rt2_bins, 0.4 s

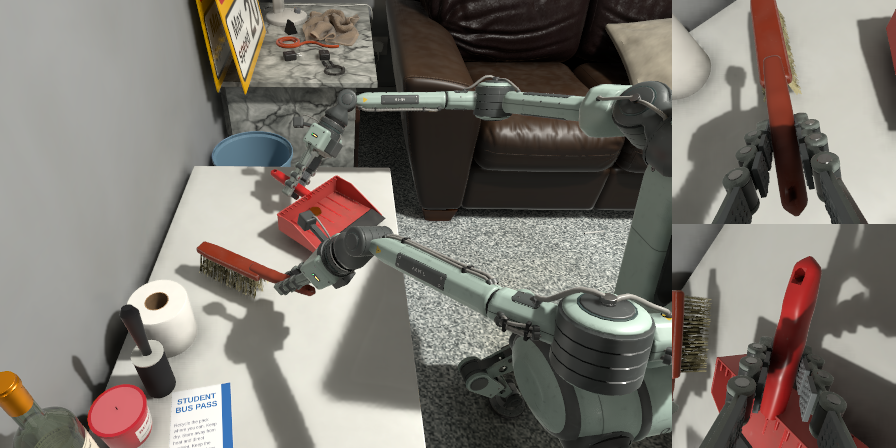R 677 -508 67, 60 38 -71, -52 -49 -70, 22. L 720 -197 89, 51 -43 -75, -64 -77 0, 21. Camera 744 424 782, -14 -74 -66, -98 18 0

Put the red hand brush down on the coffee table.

0 125 134 115 128 127 167 255 127 130 116 128 128 128 254
